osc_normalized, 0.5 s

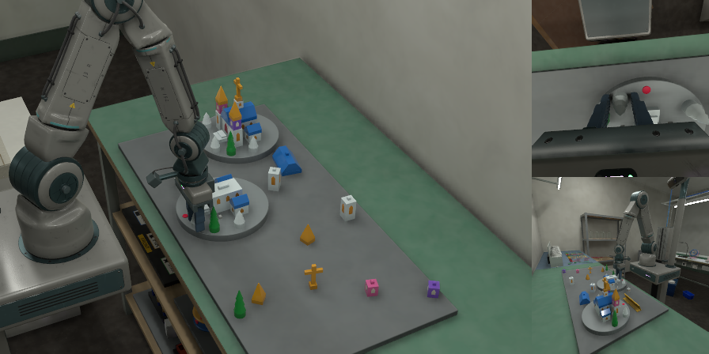R 371 8 867, 1 0 -100, -1 100 0, 33. Base. Camera -89 -1307 2052, 35 71 -61, 90 -44 0

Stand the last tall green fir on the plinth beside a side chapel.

[-0.014, -0.173, 0.375, -0.002, 0.001, -0.116, 0.41, 0.000, 0.000, 0.000]
